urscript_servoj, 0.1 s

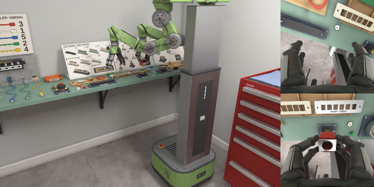R joints -52 0 77 35 121 146 -97, 371 174 993, 0 0 -100, 0 -100 0, 39, tips 18 -27 146, 18 28 146, -18 28 146, -18 -28 146. L joints 40 -33 91 59 70 -160 138, 356 429 987, -1 0 -100, 29 -96 0, 126, tips 18 74 147, 18 -74 147, -18 -74 147, -18 74 147. Torso joints 747. Base. Camera -1140 1091 1407, 80 -47 -38, -51 -86 -1
servoj([-0.9066, 0.0065, 1.3417, 0.6098, 2.1156, 2.5533, -1.6933]) # right
rq_move(175) # right
set_thumb([0.018, -0.027, 0.146]) # right
set_index([0.018, 0.028, 0.146]) # right
set_middle([-0.018, 0.028, 0.146]) # right
set_ring([-0.018, -0.028, 0.146]) # right
servoj([0.6934, -0.5782, 1.5925, 1.0252, 1.2240, -2.7889, 2.4001]) # left
rq_move(0) # left
set_thumb([0.018, 0.074, 0.147]) # left
set_index([0.018, -0.074, 0.147]) # left
set_middle([-0.018, -0.074, 0.147]) # left
set_ring([-0.018, 0.074, 0.147]) # left
set_torso([0.747])
set_base([0.000, 0.000, 0.0000])

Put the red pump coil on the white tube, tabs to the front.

servoj([-0.9080, 0.0097, 1.3211, 0.6211, 2.1262, 2.5396, -1.6812]) # right
rq_move(206) # right
set_thumb([0.018, -0.014, 0.142]) # right
set_index([0.018, 0.008, 0.140]) # right
set_middle([-0.018, 0.008, 0.140]) # right
set_ring([-0.018, -0.008, 0.140]) # right
set_base([0.000, 0.000, -0.0002])
